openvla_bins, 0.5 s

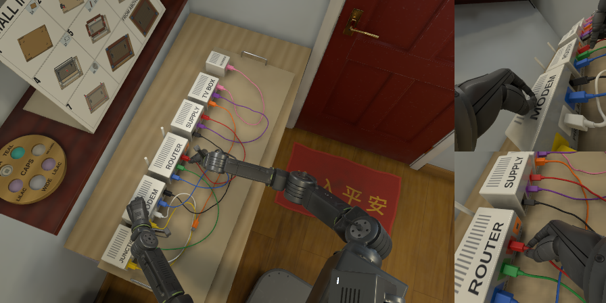R -144 36 1457, -78 32 54, 35 -50 80, 0, tips 11 37 104, 13 48 106, 5 38 52, -8 35 47, -18 35 43. L -303 187 1328, -17 -6 98, 26 96 11, 0, tips 15 -37 100, 13 -50 105, 5 -37 62, -8 -33 56, -18 -33 50. Base. Camera 1397, 3 -41 -91

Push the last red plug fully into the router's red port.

129 128 129 128 128 128 43 127 103 132 124 152 133 128 127 134 128 127 134 129 126 133 128 119 110 128 128 128 102 127 128 127 128 128 128 128 128 128 128 128 128 128 128 128 128 128 128
